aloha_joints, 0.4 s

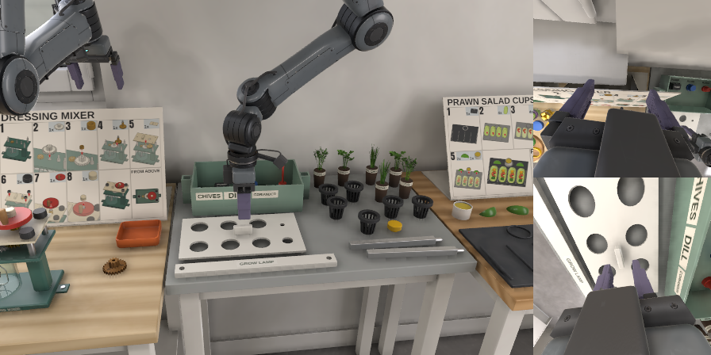R joints 38 26 -116 97 -40 -50 53, 143 -108 80, -1 0 -100, 100 9 -1, 36. L joints -21 6 -6 132 35 -91 -26, 356 270 332, 34 0 -94, 0 -100 0, 94. Torso joints 707. Base. Camera -758 -154 617, 89 -1 -45, 0 -100 1
[-0.370, 0.106, -0.109, 2.307, 0.608, -1.586, -0.459, 1.00, 0.667, 0.456, -2.021, 1.689, -0.697, -0.874, 0.918, 0.38, 0.707, 0.000, 0.000, 0.000]

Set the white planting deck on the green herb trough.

[-0.369, 0.105, -0.109, 2.306, 0.608, -1.585, -0.460, 1.00, 0.661, 0.446, -2.032, 1.684, -0.687, -0.880, 0.902, 0.38, 0.707, 0.000, 0.000, 0.000]
